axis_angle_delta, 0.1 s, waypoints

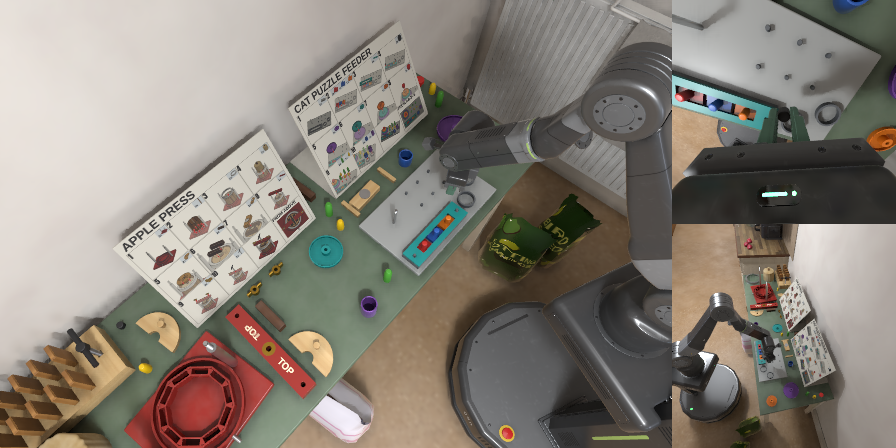R 533 169 87, 0 0 -100, 75 -66 1, 17. Base. Camera 90 665 1068, 43 -16 -89, -40 -91 -3

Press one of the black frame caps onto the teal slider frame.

position: -4.4 0.2 -1.2; rotation: -0.01 0.02 -1.00 3.1; gripper: 0.0
